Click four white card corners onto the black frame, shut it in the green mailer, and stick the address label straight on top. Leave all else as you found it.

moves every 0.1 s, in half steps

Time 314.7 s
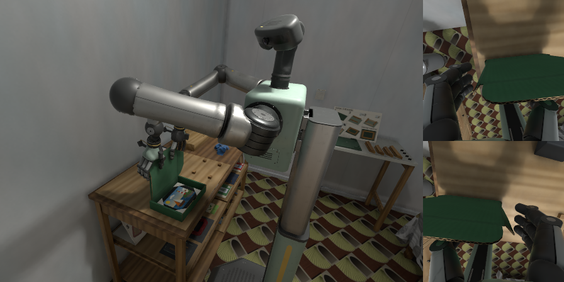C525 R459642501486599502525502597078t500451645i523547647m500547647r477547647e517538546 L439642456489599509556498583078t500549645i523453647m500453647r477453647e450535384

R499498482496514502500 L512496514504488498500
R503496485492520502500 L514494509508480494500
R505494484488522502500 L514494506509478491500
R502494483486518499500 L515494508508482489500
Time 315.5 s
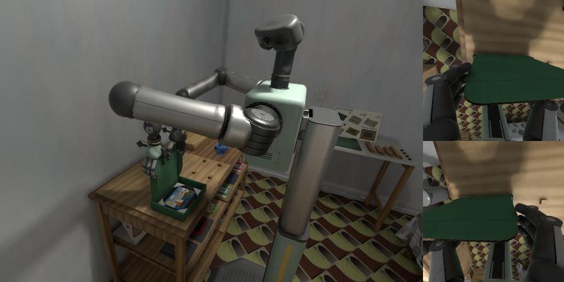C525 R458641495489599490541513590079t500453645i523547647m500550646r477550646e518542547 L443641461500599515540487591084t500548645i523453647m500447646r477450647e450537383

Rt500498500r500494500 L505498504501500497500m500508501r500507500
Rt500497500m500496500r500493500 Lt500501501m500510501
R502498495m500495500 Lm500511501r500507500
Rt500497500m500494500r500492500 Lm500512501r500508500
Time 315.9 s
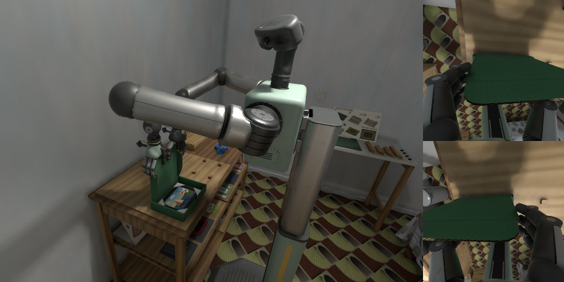C525 R458641494489599490541513590080t500452645i523547647m500550646r477549646e518542547 L443641461501599514540486591084t500549645i523453647m500447646r477451646e450537384

Rm500493500 Lm500513500
Rr500492500 Lm500514500
Rt500498500m500493500 Lm500515500
Rm500492500 Lm500515500r500506500
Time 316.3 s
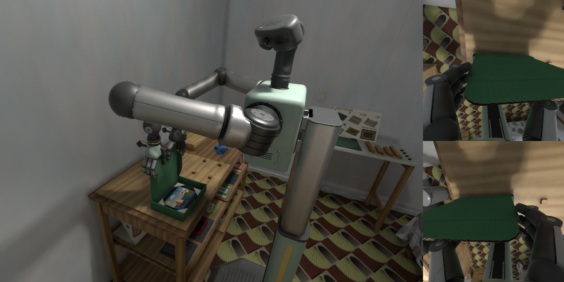C525 R458641494489599490541513590080t500451645i523547647m500550646r477547646e518542547 L442641461501599514540486591083t500549645i523453647m500449646r477453647e450537384

Rt500498500 Lm500516500
Rm500492501 Lt500499499
Rm500491501r500494501 Lm500517500
Rr500495501 Lr500504500
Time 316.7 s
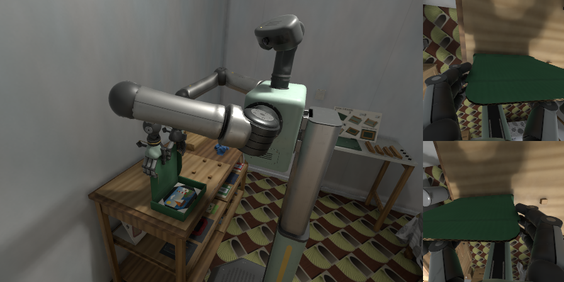C525 R458641495490599490542513590080t500451645i523547647m500549647r477546647e518542547 L442641461501599514540487591081t500549645i523453647m500450646r477455647e450537384

Rm500490500 Lm500517500
Rm500490500r500496500 Lm500518499
Lr500503500
R500496496490498503500t500495500i500504500m500494501r500501500 L506496506507502496500t500503500i500496500m500514500r500498500
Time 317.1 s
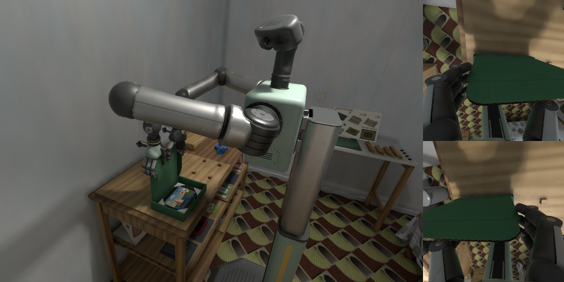C525 R458641494490599490541514590081t500451645i523547647m500549647r477545647e518542547 L442641461501599515540486591080t500549645i523453647m500451646r477455647e450537384

R501492497477496508500t500494500r500502500 L505492502520504487500t500505500r500497500
R504488500467494511500t500494500i500504500m500494501r500503500 L504488500531506481500i500496500m500513500r500496500
R505488502463492511500t500495500r500503500e560524556 L504488498534508479500t500503500r500496500
R505490502461492512500t500499500r500502499 L504488498536508478500t500501500
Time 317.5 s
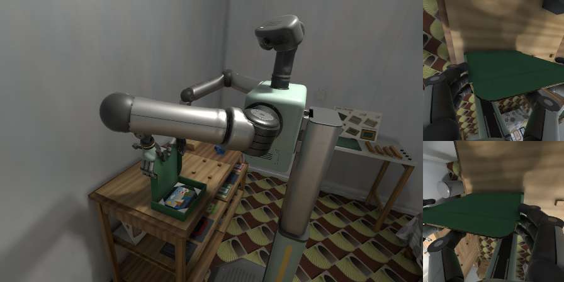C525 R459638495484593467536537586090t500445645i523551647m500553647r477550647e528545557 L442638460514593534540463584086t500553645i523449647m500449646r477451647e450542370

R505490504459492513500t500502500r500502499 L502488499536508478500m500514501r500498500
R504492507460494515500 L502492499536506478500
R506494511460496515500m500489501 L500494496539504479500
R507496510458496516500m500488501 L501494493539504479500
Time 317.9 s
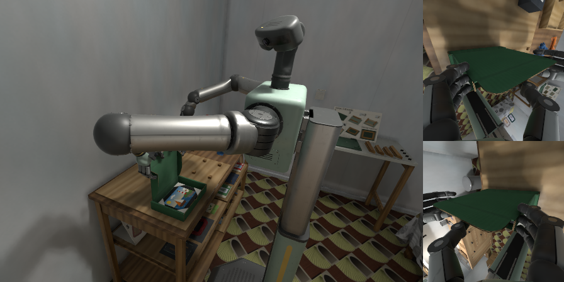C525 R460636497478579443530561573089t500447645i523551647m500553646r477551646e541553566 L441636458528579555536439571087t500553645i523449647m500448646r477450647e452549355

R507496510459496517500 L501496493539504479500
R506496511459496517500m500488501 L500496496540504481500m500515501
R507498510459496517500 L500496496541504480500
R506498508466504516500m500488501 L503498496536496483500
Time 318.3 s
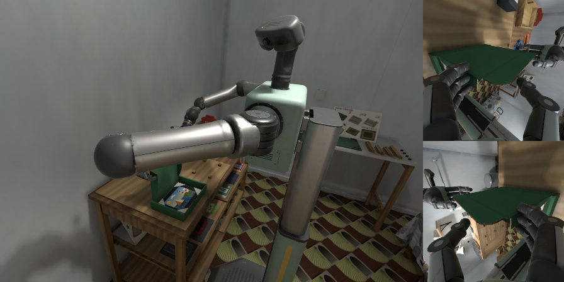C525 R461635500471559425521581555087t500447645i523551647m500552646r477551646e552561571 L440635455537559572527419552086t500553645i523449647m500449646r477450647e456558346

R506500503477520512500 L504500500524480489500m500516502e520532462
R505500502486532508500 L507500501515468494500
R507498501490536507500 L507498501512464498500
R507498501492538506500 L505498497511462499500
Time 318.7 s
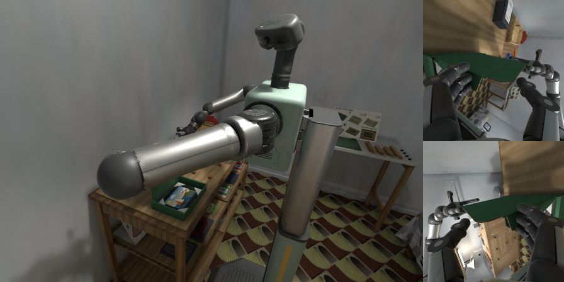C525 R461635502451552430529586543085t500447645i523551647m500550646r477551646e564566574 L439635454520552583513415550083t500553645i523449647m500452647r477449647e462562335

R504498503492538506500 L503496496510462497500m500512501
R505498504494540506500r500500501 L500498496510460497500m500510500
R505498504494540506500m500493501 L498498496509460500500m500508500
R504498503496538500500m500495501 L501498497502462499500m500505499
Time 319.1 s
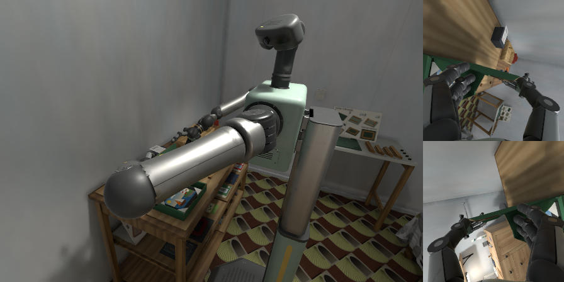C525 R462634504431548445537588530080t500447645i523551647m500544647r477552647e574570575 L438634452496548587498412548076t500553645i523449647m500459648r477448647e468566327

R500502500503534489500m500498500r500498500 L498500501489466497500m500501499
R495504498510530481500m500501500 L498502505479470495500m500497499
R491504496513530477500m500506499r500497500 L495504507475470495500m500491499
R492504493513522477500m500507499e445482495 L498504510474478494500m500490499r500502500
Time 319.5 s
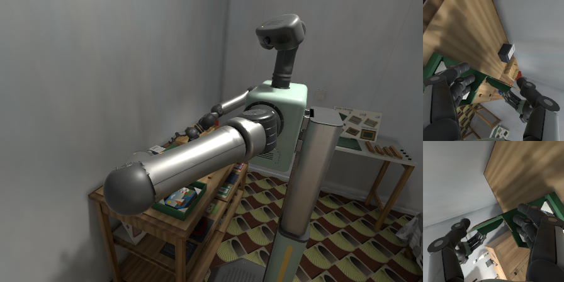C525 R460635505429561465555579526081t500447645i523551647m500546647r477552646e571569575 L436635453480561576484421559080t500553645i523449647m500456647r477448646e467565327

R492504489515506476500m500507499 L500504513472494495500m500492500
R491504487518492474500 L501506515469508496500m500495500r500502500
R489506488517484473500 L502506517469516496500
R488506486517480473500m500501500r500498501 L504506516468520495500r500502501e456466578
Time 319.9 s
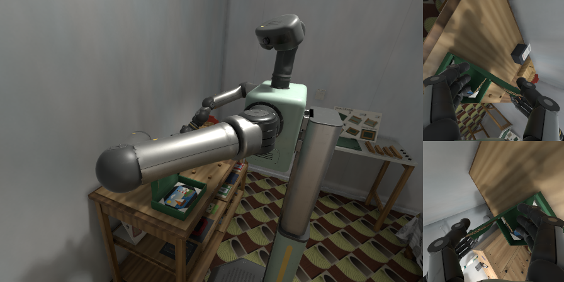C525 R458637503444577469567564539086t500447645i523551647m500551646r477551646e557563572 L436637456487577562486436576086t500553645i523449647m500449647r477448646e460560338

R490508485518478470500 L504508516466522496500r500502501
R491508484519478472500 L505508518466522496500
R492508481518476474500 L507508517467524497500
R494508480519474476500r500496500 L509508516470524498500r500503500
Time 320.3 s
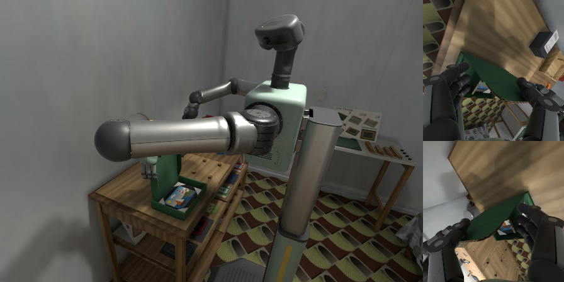C525 R456639500466590472569544558086t500447645i523551647m500551646r477553647e540557566 L437639459498590543498457590086t500553645i523449647m500449647r477448647e452553355

R497510481520474478500 L510510515470526500500
R503510480519474481500 L517510511474526503500
R515512478515476485500 L529512503480526501500
R529516473510476493500 L538514495488524502500r500504501
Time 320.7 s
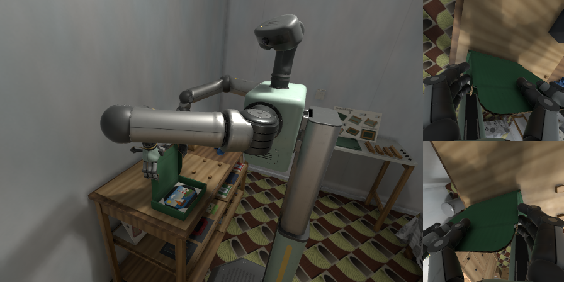C525 R458642496483596479561527574087t500447645i523551647m500552646r477552646e527553557 L442642460505596527516472595086t500553645i523449647m500449647r477448646e449549370

R538518473505478497500r500496500 L546518489492522502500
R542520473502482499500 L549520485496518502500r500505501
R542524473502486499500m500496501 L548526483498514501500
R540530474502488499500r500496501 L545530483498512501500
